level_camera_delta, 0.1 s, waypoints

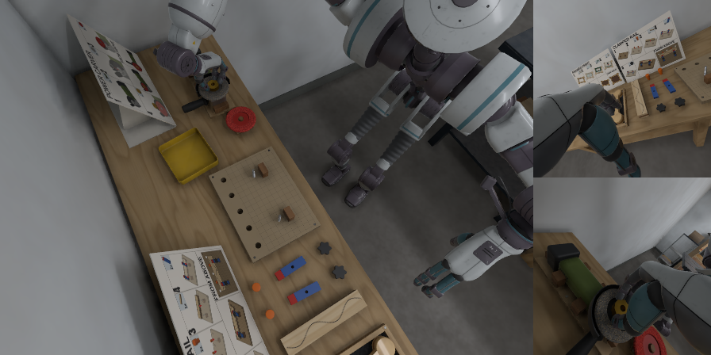R -190 891 759, 2 100 0, 64 -2 77, 31, tips 23 31 153, 34 81 154, 8 84 154. L 428 747 95, 0 100 0, 72 0 69, 119, tips 21 14 152, 30 -130 154, 6 -130 154. Base. Camera 1868, 1 92 39, 100 -1 0

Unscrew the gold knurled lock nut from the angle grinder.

R502500500501393501486t501530491i497486495m500485495 L500499501500500500500 B500499500
